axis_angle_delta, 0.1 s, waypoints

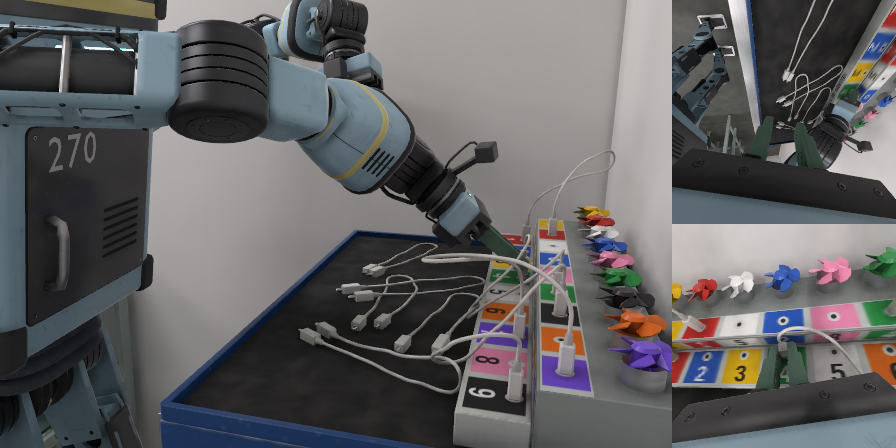R 621 132 58, 77 8 -64, 11 -99 0, 11. L 363 248 206, 18 -48 -86, 94 -16 29, 30. Base. Camera 575 -730 310, -22 94 -24, 97 23 0

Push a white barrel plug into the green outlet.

right position: 0.0 0.0 -1.0; rotation: 0.15 0.94 0.29 1.3; gripper: 0.0
left position: 0.1 0.0 0.0; rotation: 0.11 0.25 -0.96 0.5
base: 0.0 0.0 0.0
